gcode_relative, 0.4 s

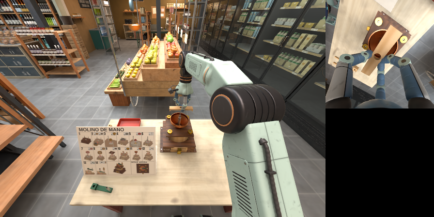R 535 99 309, -19 3 -98, 98 3 -19, 15, tips 0 -27 146, 4 8 141, -7 8 141. Base. Head 0 41. Camera 59 210 717, 75 0 -66, 0 -100 0

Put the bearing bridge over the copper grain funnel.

G91 G1 X1.2 Y-1.1 Z-10.1 A-0.5 B-1.0 C0.0 S13.0
M100 (index) 2.1 -0.7 1.7
M100 (middle) -1.7 -0.6 0.6
